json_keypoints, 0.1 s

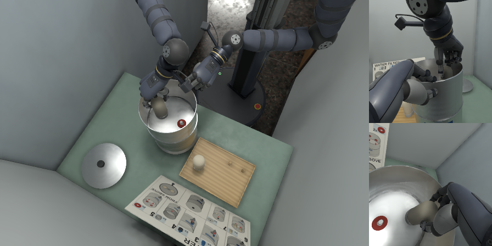R 572 49 292, 0 1 -100, 97 -25 0, 28, tips 15 17 124, 15 76 125, 7 45 63, -10 43 56, -22 42 51. L 458 70 302, 65 -30 -70, -74 -48 -48, 0, tips 16 -38 124, 28 -53 126, 6 -53 125, -10 -43 56, -22 -42 51. Base. Camera 690 396 995, -18 -30 -94, -75 66 -6
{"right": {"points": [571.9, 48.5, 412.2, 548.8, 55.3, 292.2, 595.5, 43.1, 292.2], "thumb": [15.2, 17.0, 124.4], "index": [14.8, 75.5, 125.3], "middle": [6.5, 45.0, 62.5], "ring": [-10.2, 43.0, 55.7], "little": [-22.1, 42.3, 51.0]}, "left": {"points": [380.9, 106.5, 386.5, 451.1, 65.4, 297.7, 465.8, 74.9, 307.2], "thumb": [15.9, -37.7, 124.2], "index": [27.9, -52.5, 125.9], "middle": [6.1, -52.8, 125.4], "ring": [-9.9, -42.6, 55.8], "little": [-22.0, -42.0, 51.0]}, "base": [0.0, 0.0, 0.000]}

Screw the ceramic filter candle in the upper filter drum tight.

{"right": {"points": [572.8, 49.8, 412.1, 560.4, 59.6, 292.0, 586.2, 39.0, 292.2], "thumb": [16.9, 39.7, 119.3], "index": [17.1, 55.1, 120.9], "middle": [6.6, 45.0, 62.4], "ring": [-10.3, 43.5, 55.5], "little": [-21.4, 41.5, 51.5]}, "left": {"points": [380.0, 106.8, 386.2, 451.0, 66.1, 297.9, 465.7, 75.5, 307.6], "thumb": [16.9, -60.0, 115.1], "index": [18.8, -34.8, 117.9], "middle": [6.2, -48.1, 123.1], "ring": [-10.0, -42.8, 55.4], "little": [-21.7, -42.0, 51.1]}, "base": [0.1, 0.0, 0.000]}
